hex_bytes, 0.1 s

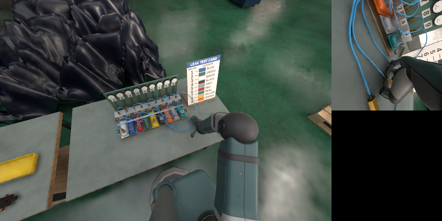R 253 845 369, 40 91 11, -40 6 92, 1, tips 17 34 105, 23 57 104, 7 44 69. Base. Head 70 60. Camera 1644, 0 86 50, 100 0 0

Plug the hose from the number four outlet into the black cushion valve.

7E67F97D1800800800FFF8008008008008008008008007F27FD800804800800
